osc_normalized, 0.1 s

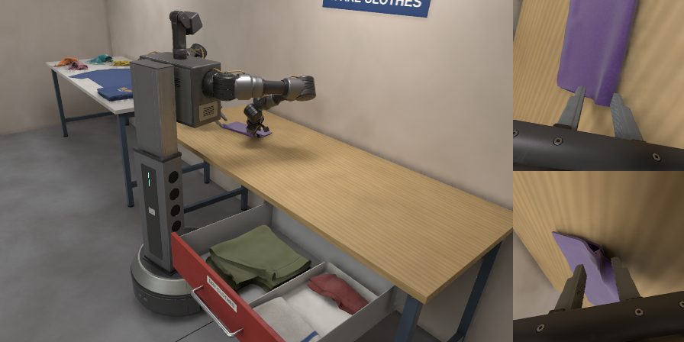R 450 -155 214, 60 30 -74, -78 0 -63, 36. L 444 90 215, 61 -30 -74, -77 0 -63, 36. Base. Camera -1178 -1366 968, 72 53 -44, 61 -79 4

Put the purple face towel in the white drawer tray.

[-0.014, -0.042, 0.044, 0.003, 0.038, 0.000, 0.30, -0.007, 0.045, 0.041, 0.002, 0.042, -0.001, 0.30, 0.000, 0.000, 0.000]
